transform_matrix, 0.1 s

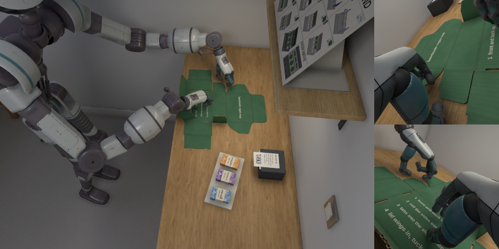R 681 239 891, 12 34 -93, 74 59 31, 34, tips 21 31 153, 30 86 155, 6 86 154. L 766 456 866, 9 -7 -99, -79 60 -11, 25, tips 24 -27 133, 25 -90 135, 9 -54 93. Base. Camera 916 -831 2220, -16 56 -81, 96 28 0
right matrix: -0.660 0.742 0.115 0.681 0.728 0.595 0.342 0.239 0.185 0.309 -0.933 0.891; gripper: 0.034; thumb: 0.021 0.031 0.153; index: 0.030 0.086 0.155; middle: 0.006 0.086 0.154
left matrix: -0.601 -0.794 0.092 0.766 -0.800 0.597 -0.066 0.456 -0.003 -0.113 -0.994 0.866; gripper: 0.025; thumb: 0.024 -0.027 0.133; index: 0.025 -0.090 0.135; middle: 0.009 -0.054 0.093
base: 0.000 0.000 0.000

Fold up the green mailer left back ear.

right matrix: -0.660 0.742 0.118 0.682 0.728 0.592 0.346 0.239 0.187 0.314 -0.931 0.882; gripper: 0.045; thumb: 0.020 0.021 0.154; middle: 0.006 0.085 0.154
left matrix: -0.601 -0.794 0.092 0.769 -0.800 0.597 -0.066 0.457 -0.002 -0.113 -0.994 0.867; middle: 0.009 -0.055 0.093
